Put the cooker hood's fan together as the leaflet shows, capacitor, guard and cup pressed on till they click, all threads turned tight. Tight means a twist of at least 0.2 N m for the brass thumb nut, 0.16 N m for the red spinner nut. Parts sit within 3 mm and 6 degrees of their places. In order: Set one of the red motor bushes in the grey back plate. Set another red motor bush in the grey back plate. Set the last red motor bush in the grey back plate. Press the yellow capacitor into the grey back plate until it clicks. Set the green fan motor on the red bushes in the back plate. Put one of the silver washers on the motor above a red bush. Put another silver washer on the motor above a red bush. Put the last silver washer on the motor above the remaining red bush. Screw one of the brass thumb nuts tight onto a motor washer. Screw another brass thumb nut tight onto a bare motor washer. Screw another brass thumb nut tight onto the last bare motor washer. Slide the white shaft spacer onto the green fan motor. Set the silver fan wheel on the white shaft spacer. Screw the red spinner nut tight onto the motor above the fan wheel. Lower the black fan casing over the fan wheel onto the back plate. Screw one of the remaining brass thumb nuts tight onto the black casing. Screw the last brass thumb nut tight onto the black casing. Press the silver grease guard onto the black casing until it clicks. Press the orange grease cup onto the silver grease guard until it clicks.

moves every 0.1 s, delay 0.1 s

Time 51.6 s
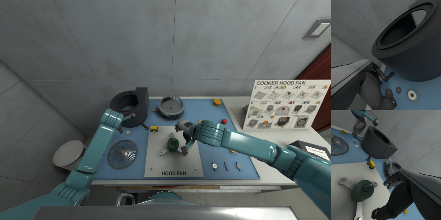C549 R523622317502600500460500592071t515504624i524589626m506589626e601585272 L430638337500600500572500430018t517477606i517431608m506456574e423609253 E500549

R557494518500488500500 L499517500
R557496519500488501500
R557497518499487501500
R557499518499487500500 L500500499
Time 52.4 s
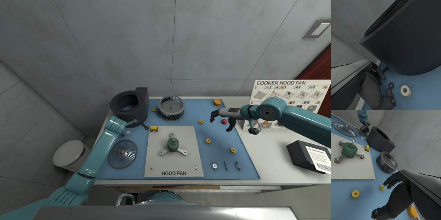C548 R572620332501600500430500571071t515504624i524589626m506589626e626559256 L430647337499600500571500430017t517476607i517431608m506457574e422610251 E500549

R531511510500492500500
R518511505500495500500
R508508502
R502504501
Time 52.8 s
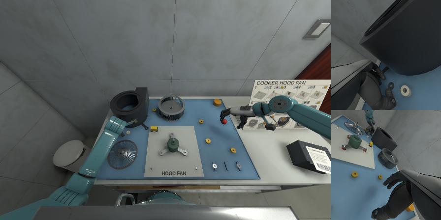C549 R587624337500600500422500563071t515504624i524589626m506589626e626560257 L430647337499600500571500430017t517476607i517431608m506457574e422610251 E500549

R500501500
hold
hold
L501505501
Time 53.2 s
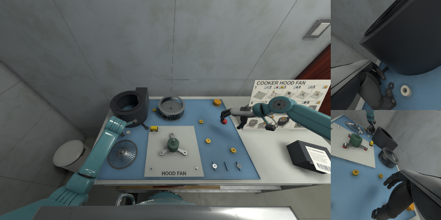C549 R587625337500600501422500563071t515504624i524589626m506589626e626560257 L430647337499600500571500430017t517476607i517431608m506457574e422610251 E500549

L501509501
L501509500
L501507500
L500504500
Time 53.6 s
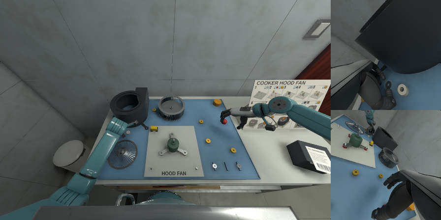C549 R587625337500600501422500563071t515504624i524589626m506589626e626560257 L430650337499600500571500430017t517476607i517431608m506457574e423610251 E500549

hold
hold
Lt501496499i501505500
L500501500
Lt501496500
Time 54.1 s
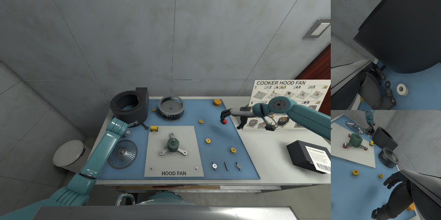C549 R587625337500600501422500563071t515504624i524589626m506589626e626560257 L430650337499600500571500430013t517473606i518434607m506457574e423610251 E500549

Li500505500
Lt500498500
Lt500498500i500504500
L500501500t500497500i501505500
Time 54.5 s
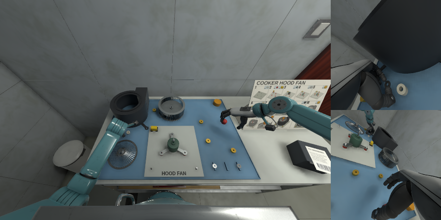C549 R587625337500600501422500563071t515504624i524589626m506589626e626560257 L430650337499600500571500430007t518470606i518439607m506457574e423610251 E500549

Lt500496500
Lt500499500i500500501
Lt500499499i500502499m500500499
Lt500497497i500504497m500500497
Lt501495497i501505497
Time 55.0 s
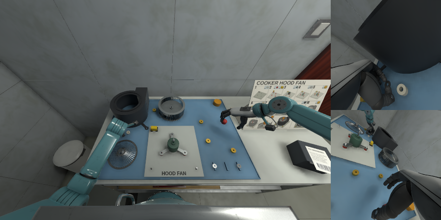C549 R587625337500600501422500563071t515504624i524589626m506589626e626560257 L430650337499600500571500430006t518469607i518439608m506457573e423610251 E500549

Lm500500497
Lt500496498m500500497
Lm500500497
Lm500500497
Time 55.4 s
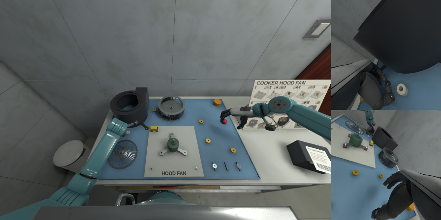C548 R587625337500600501422500563071t515504624i524589626m506589626e626560257 L430650337499600500571500430006t518469606i518439608m506457569e423610251 E500549

hold
L500497500i501505498m500500497
L500491500t500497498m500500497
L499478500t499498499i500504499
L499464500m500499498
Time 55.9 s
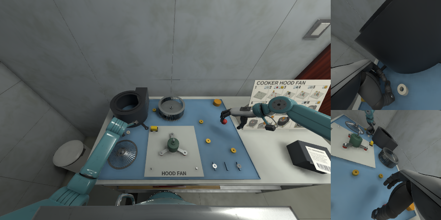C549 R587625337500600501422500563071t515504624i524589626m506589626e626560257 L430647337499600500571500430006t518469607i518439608m506457565e423610251 E500549

L500452500
L501445500i501504498m500499500
L513452494500505500500e499495515
L533471484500514500500e501499502
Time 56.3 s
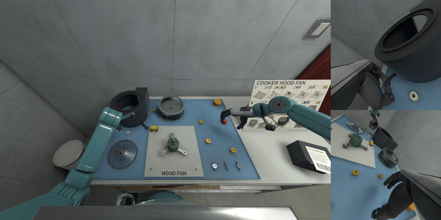C549 R587625337500600501422500563071t515504624i524589626m506589626e626560257 L430627337500600501571501429006t518469607i518439608m506456564e422608257 E500549

L547489476499521500500e504504490
L552499473499524500500e506506485
L553505473499525499500e505506484
L553509473500524499500e505506484
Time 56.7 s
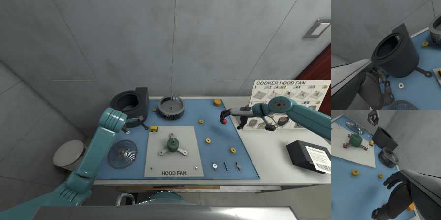C548 R587625337500600501422500563071t515504624i524589626m506589626e625560257 L450622327499600500545501411006t518469607i518439608m506455564e424610252 E500549

L553511473500524499500e506505485
L553513473500524499500e507504487
L552515474499523499500e506503489
L550518474499523499500
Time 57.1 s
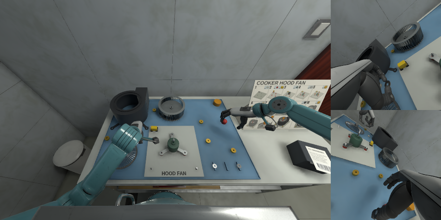C548 R587625337500600501422500563071t515504624i524589626m506589626e626560257 L470626316500600501516501401006t518469607i518439608m506455564e426612248 E500549

L545520477500521499500
L536521482500517499500
L524519488500511500500
L512515494500505500500
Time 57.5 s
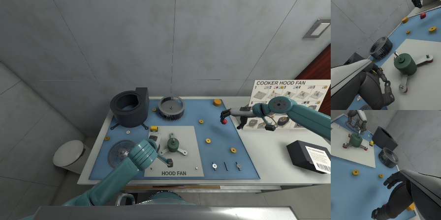C548 R587625337500600501422500563071t515504624i524589626m506589626e625560257 L491636306500600500483500401006t518469607i518439608m506455564e429613243 E500549

L504510498
L500505500
hold
L500500500
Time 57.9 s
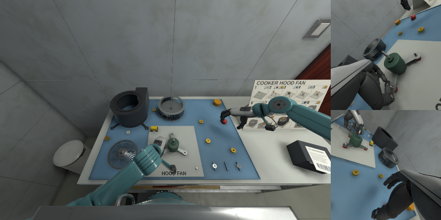C549 R587625337500600501422500563071t515504624i524589626m506589626e626560257 L493639305500600500481500402006t518469607i518439608m506455564e429613242 E500549

hold
L500501500
L499503499
L499504499
L499505500
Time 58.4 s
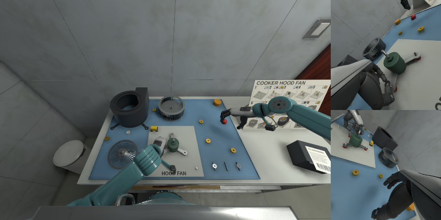C549 R587625337500600501422500563071t515504624i524589626m506589626e626560257 L492640304500600500481500402006t518469607i518439608m506455564e429613242 E500549

L500506500
L500506500
L500505500
L500505500
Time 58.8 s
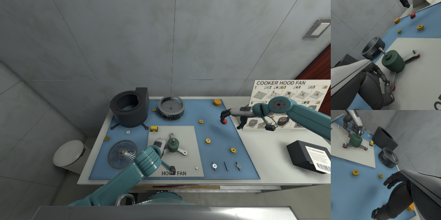C549 R587625337500600501422500563071t515504624i524589626m506589626e626560257 L492642304500600500481500402006t518469607i518439608m506455564e428613241 E500549

L500506500
L500505500
L500503500
hold
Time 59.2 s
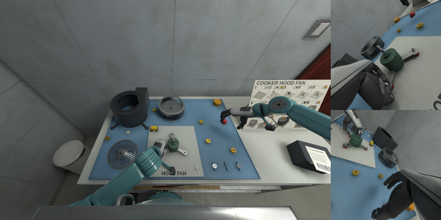C548 R587625337500600501422500563071t515504624i524589626m506589626e626560257 L492644304500600500481500402006t518469607i518439608m506455564e428613241 E500549

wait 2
Rt500498500i499503500m500492498
Rt500493500i496509500m499476488
Rt500487499i493513499m499459467
Rt500487499i493512498m500467459
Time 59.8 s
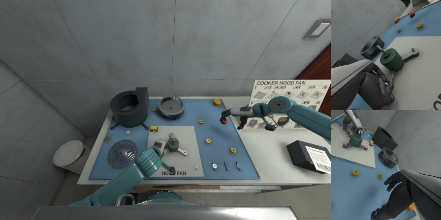C548 R587625337500600501422500563069t515496624i520599626m505562611e626560257 L492644304500600500481500402006t518469607i518439608m506455564e428613241 E500549

Rm501482465
hold
Rm501499492
Rt500499500m500499497
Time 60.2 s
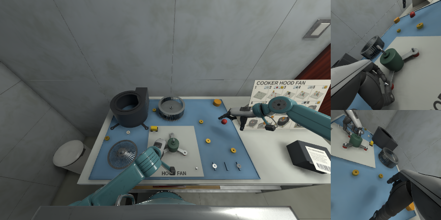C548 R587625337500600501422500563071t515488623i516606624m506544576e626560257 L492644304500600500481500402006t518469607i518439608m506455564e428613241 E500549

R500499499t500508501i500497501 Lt500499499i500502499
R500494494t500514501i499491501 L500500500t500499500i500501500
R501492485500499500500t500513501i499489501 Lt500501500i500499500
R502497467500498500500t500509500i500488499 L500498500t500502500i500498500
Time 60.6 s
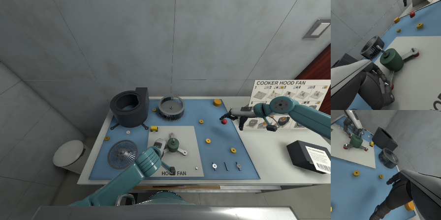C549 R587623335500600501422500562059t515497624i515598625m506543574e626560256 L492644304500600500481500402007t518469607i518439608m506455564e428613241 E500549

R502505451499497500500i500487490 L500496500t500503500i500497500
R502514442499496500500t500501498i501486484 L500490500t499505500i499494500m500501503
R502521440500496501500t500500497i501489485 L496485501500502500500i499494500m500501506
R502526442500496501500t500505493i501490492 L485477504500505500500t500503500m500500506e484496511
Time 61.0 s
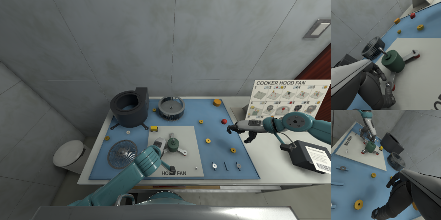C548 R588628311500600501419500558042t515504624i516578610m506543574e632547240 L492640304500600500480500402014t517474607i517433608m506457567e428613242 E500549

R502529446499497500500t501511485i501491497 L472473507500509500500m500500506
R502530455499497500500t501511484i501497499 L459474509500513500500m500500504
R501528467t500509489i500497500 L450478511499516500500m500500503
R501522482500499500500t500509495 L446481512499517500500
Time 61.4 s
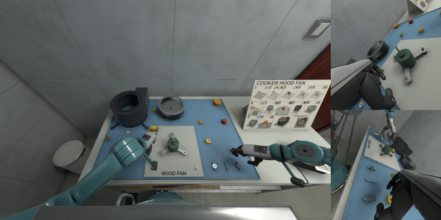C548 R589640291500600500416500555025t516517608i517571607m506543574e633542235 L476630308500600500462500407016t517475607i517431608m506456573e410607247 E500549

R500516493t499501500i500496499 L445484513500518500500
Rt500497500i500499500 L445487512500518500500
R500502500t501502499 L445488512499518500500
L445491512499518500500
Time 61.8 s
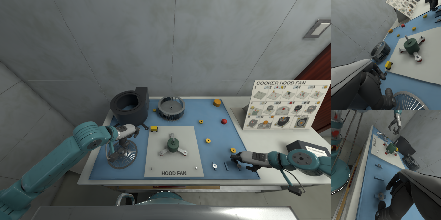C549 R589644289500600500416500555023t516518607i517569607m506543574e633544236 L455624313500600500442500419016t517475607i517431608m506456574e391596247 E500549

Ri500501500 L448495512500517499500
Rt500502499i500498499 L455500510500514499500
Rt500507498i501492497m500500498 L466504507499511500500
Rt500500501i500500501m500501500 L480508504499507500500
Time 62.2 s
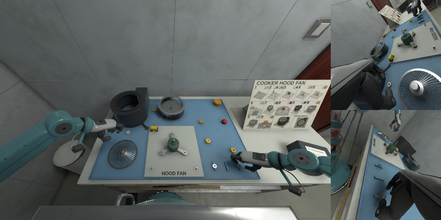C548 R589644289500600500416500555015t517525605i517566606m506543574e633544236 L432623318500600500423500436016t517475607i517431608m506456574e373576245 E500549

Rt500500501i499503501 L490508502500503500500
Rm500500501 L497505500
Ri500502500 L500502499
hold
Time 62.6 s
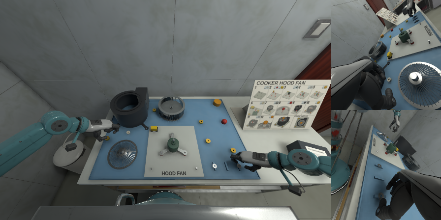C548 R589644289500600500416500555017t517525606i517569608m506543574e633544236 L430625319500600500422500438016t517475607i517431608m506456574e373576244 E500549

hold
R500502500 L500500500
R500504500
R500506500
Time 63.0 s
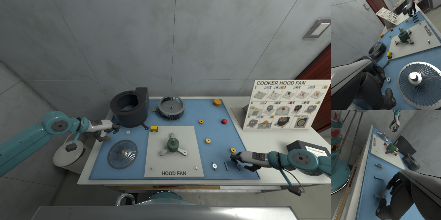C549 R589645289500600500416500555017t517525606i517569608m506543574e633545236 L430625319500600500422500438016t517475607i517431608m506456574e373576244 E500549

R501507500t500503500i500497500
R500506500t501505500i501495500
R500505500
Ri500495500
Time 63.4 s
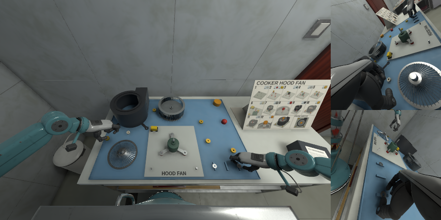C549 R589648289500600500416500555012t517528606i518566608m506543574e633546236 L430625319500600500422500438016t517475607i517431608m506456574e373576244 E500549

R500502500i500495500
Rt500501500i500495500
Rt500502500i501495500
Rt500503500i501495500
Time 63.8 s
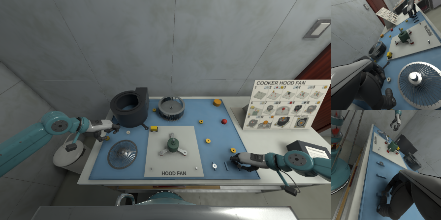C549 R589648289500600500416500555006t518531606i518560608m506543574e633547236 L430625319500600500422500438016t517475607i517431608m506456574e373576244 E500549

Rt500501500i500499500
Rt500502498i500498498m500500499
Rt500504497i500496497m500500497
R500499500t500505497i501495497
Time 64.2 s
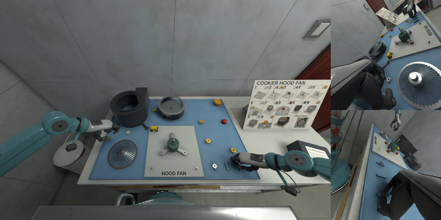C549 R589648289500600500416500555005t518531606i518560608m506543573e633547236 L430625319500600500422500438016t517475607i517431608m506456574e373576244 E500549

R500493500t500503498m500500497
R498487501m500500497
R490485503500504500500i501495497m500500497
R482485504500507500500i501495498m500500497
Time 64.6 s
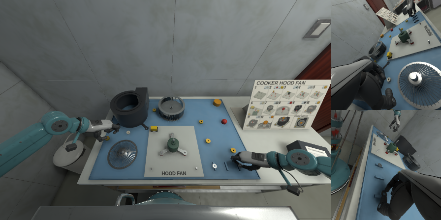C549 R588645290500600500417500555005t518532606i518560608m506543569e633545236 L430625319500600500422500438016t517475607i517431608m506456574e373576244 E500549

R477485504500509500500t500502499m500500497
R476488505500510500500i501496498m500500497
R476492505500510500500
R477494506500509501500t500502498m500501498
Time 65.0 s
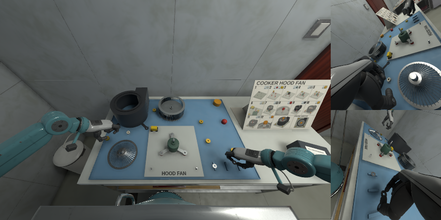C548 R579639292501600500424500566005t518532607i519560608m506543565e633544236 L430625319500600500422500438016t517475607i517431608m506456574e373576244 E500549

R477494506500509501500
R475494506500511500500i500496498
R463493508500515500500
R450492511500520500500
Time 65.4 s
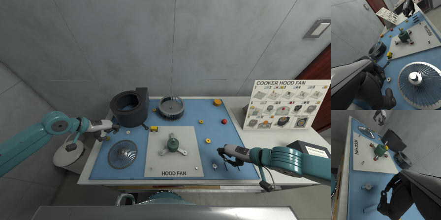C548 R567637294500600500435500576006t518532607i518560608m506544564e632549238 L430625319500600500422500438016t517475607i517431608m506456574e373576244 E500549

R444492513500523500500
R443494514501524500500
R444498513501523500500
R446502512500522499500
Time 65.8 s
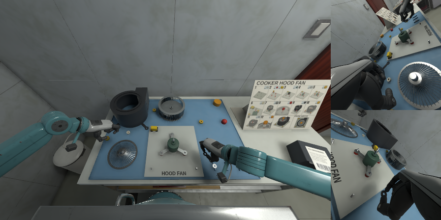C549 R543634300499600500464499593006t518532607i518560608m506544564e622575245 L430625319500600500422500438016t517475607i517431608m506456574e373576244 E500549

R453507510500519499500
R463510507500515500500
R478512503500509500500e471518506
R491511501
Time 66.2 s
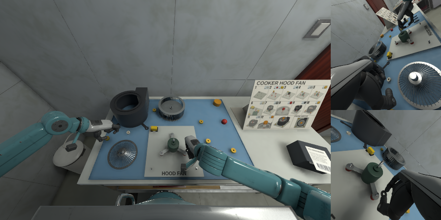C549 R525637304500600500490500599006t518532607i518560608m506544564e596600253 L430625319500600500422500438016t517475607i517431608m506456574e373576244 E500549

R498507500
hold
hold
hold
R501501500
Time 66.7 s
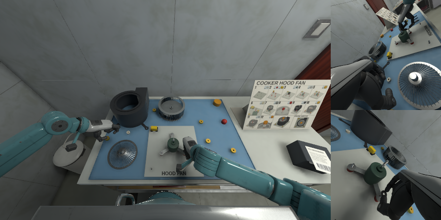C549 R524639304500600500490500600006t518532607i518560608m506544564e595600253 L430625319500600500422500438016t517475607i517431608m506456574e373576244 E500549

R501502500
R501504500
R501505500
R501506500
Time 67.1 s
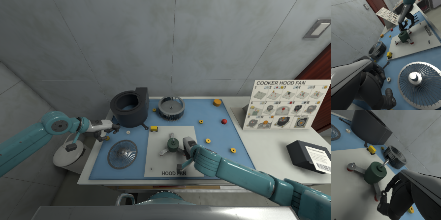C549 R524640304500600500490500599006t518532607i518560608m506544564e595600253 L430625319500600500422500438016t517475607i517431608m506456574e373576244 E500549

R500506500
R500505500
R500505500
R500506500
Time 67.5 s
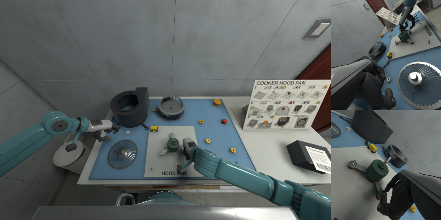C549 R524643304500600500490500599006t518532607i518560608m506544564e595601252 L430625319500600500422500438016t517475607i517431608m506456574e373576244 E500549

R500506500
R500504500
hold
hold
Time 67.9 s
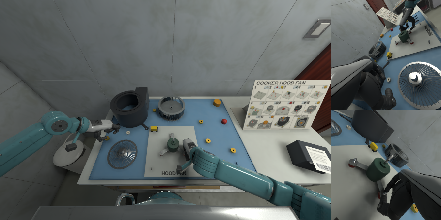C548 R524645304500600501490499599006t518532607i518560608m506544564e595601252 L430625319500600500422500438016t517475607i517431608m506456574e373576244 E500549

R500501500t499501499i500497499
R500500500t500500499i500499500
R500499500t500499500i500501500
R500497500
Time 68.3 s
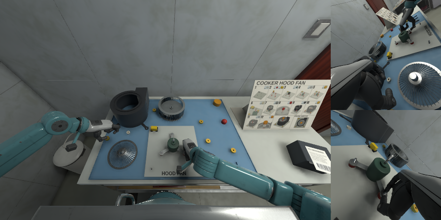C548 R524645304500600500490500599006t518532607i518560608m506544564e595601251 L430625319500600500422500438016t517475607i517431608m506456574e373576244 E500549

R500492500t500499500i500502500
R503488499500498500500t499494501i499507500m500499505
R515485495500490500500t499493500i499508500m500499507
R528485489500480500500t499495500m500499507
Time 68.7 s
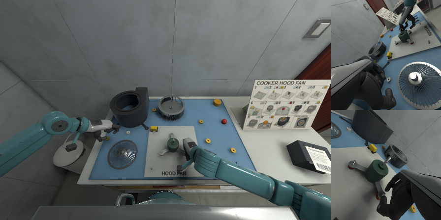C549 R525642304500600500489500599009t518529607i518564608m506544565e596600252 L430625319500600500422500438016t517475607i517431608m506456574e373576244 E500549

R538490484500471500500m500500505
R545497481499466500500
R547503480499464500500m500501502
R545507480499466500500
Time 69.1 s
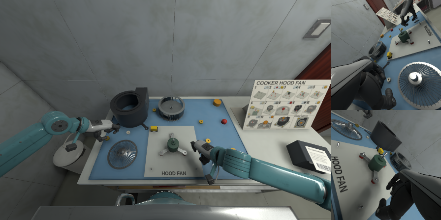C548 R540637298500600500452500588017t517524607i517569608m506543573e619580247 L430625319500600500422500438016t517475607i517431608m506456574e373576244 E500549

R539511484499471501500m500500501
R531513488500478501500
R520513494500487500500
R509511497500494500500
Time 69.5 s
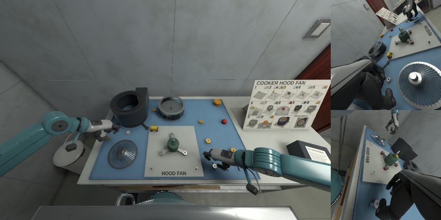C549 R558642290500600500418500558017t517524607i517569608m506543574e630558242 L430625319500600500422500438016t517475607i517431608m506456574e373576244 E500549

R503507498500497500500
hold
R500500500
hold
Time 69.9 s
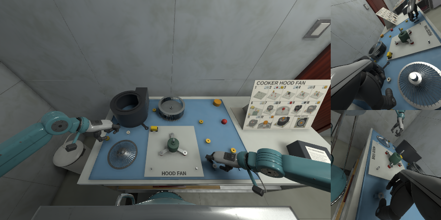C549 R559644289500600500416500554017t517524607i517569608m506543574e630558242 L430625319500600500422500438016t517475607i517431608m506456574e373576244 E500549

hold
R499502501
R499505501
R500507500
R500507500t500503500i500497500
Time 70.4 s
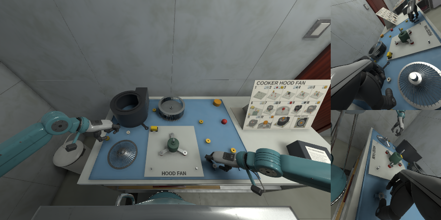C549 R559646290500600500416500554017t517524607i517569608m506543574e629560243 L430625319500600500422500438016t517475607i517431608m506456574e373576244 E500549

R500506500t501505500i501495500
R500504500i501495500
R500503500i501495500
Rt500502500i500495500
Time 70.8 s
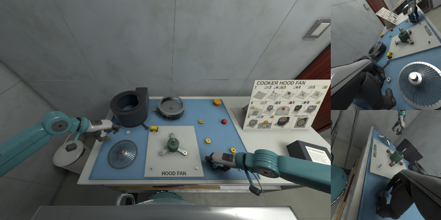C549 R559648290500600500416500554010t518529607i518564608m506543574e629561243 L430625319500600500422500438016t517475607i517431608m506456574e373576244 E500549

Rt500502500i500495500
Rt500503500i500495500
Rt500503500i501495500
Rt500500499i500499499
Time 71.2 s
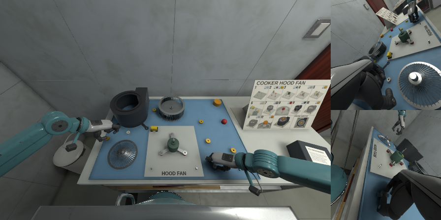C549 R559648290500600500416500554006t518531607i518560609m506543574e629561243 L430625319500600500422500438016t517475607i517431608m506456574e373576244 E500549

Rt500501498i500497498m500500499
Rt501504497i501496497m500500497
R500499500t501505497i501495497
R499494500t500504498m500500497
